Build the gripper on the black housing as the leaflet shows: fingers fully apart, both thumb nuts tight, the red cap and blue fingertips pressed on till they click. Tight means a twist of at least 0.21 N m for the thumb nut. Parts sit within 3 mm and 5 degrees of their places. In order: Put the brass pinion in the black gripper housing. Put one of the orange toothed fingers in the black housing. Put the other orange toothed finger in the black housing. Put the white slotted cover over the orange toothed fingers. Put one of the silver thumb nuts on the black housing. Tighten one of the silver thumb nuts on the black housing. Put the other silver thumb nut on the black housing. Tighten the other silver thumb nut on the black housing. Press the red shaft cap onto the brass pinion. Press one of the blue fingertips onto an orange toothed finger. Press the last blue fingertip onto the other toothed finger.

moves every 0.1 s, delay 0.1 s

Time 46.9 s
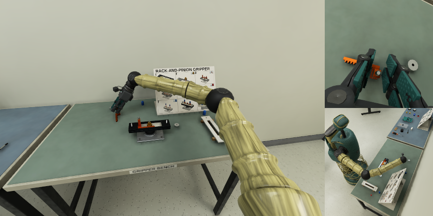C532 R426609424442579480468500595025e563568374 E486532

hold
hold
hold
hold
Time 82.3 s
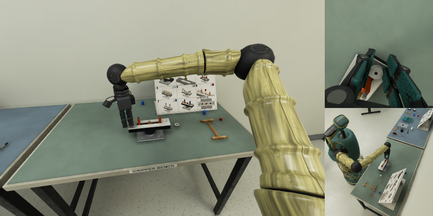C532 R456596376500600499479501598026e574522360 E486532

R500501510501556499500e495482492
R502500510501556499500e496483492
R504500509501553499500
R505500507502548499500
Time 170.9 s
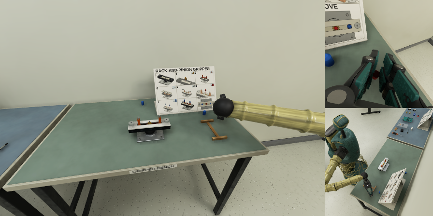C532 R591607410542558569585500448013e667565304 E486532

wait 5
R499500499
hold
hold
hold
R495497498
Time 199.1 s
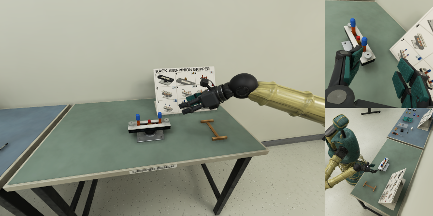C532 R530575379430558542552501585070e671566295 E486532

hold
hold
hold
hold
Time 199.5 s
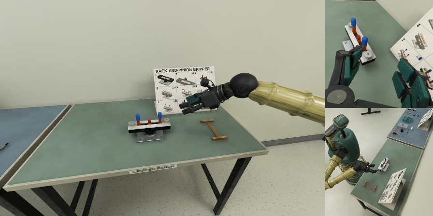C532 R530575379430558542552501585070e671566295 E486532

hold
hold
hold
hold
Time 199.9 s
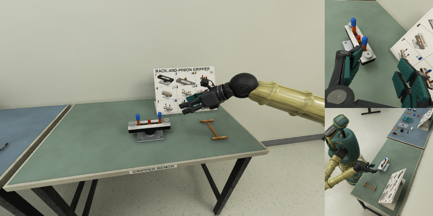C532 R530575379430558542552501585070e671566295 E486532

done
